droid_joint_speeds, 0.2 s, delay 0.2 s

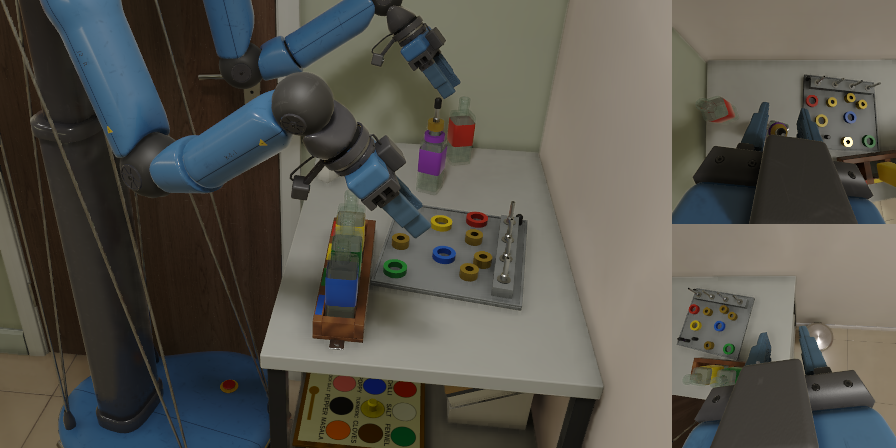R joints 14 16 113 25 -93 -30, 608 -248 291, 60 29 -74, 44 -90 0, 42. L joints 22 2 121 15 -84 -18, 542 339 245, 67 0 -74, 0 -100 0, 42. Torso joints 825. Base. Camera 771 -1066 807, -27 80 -54, 94 33 2

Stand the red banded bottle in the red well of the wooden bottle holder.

[-0.02, 0.00, 0.01, -0.02, 0.00, 0.01, 0.55, 0.40, 0.55, -0.75, 0.02, -0.37, -0.38, 0.56, 0.000, 0.000, 0.000, 0.00]
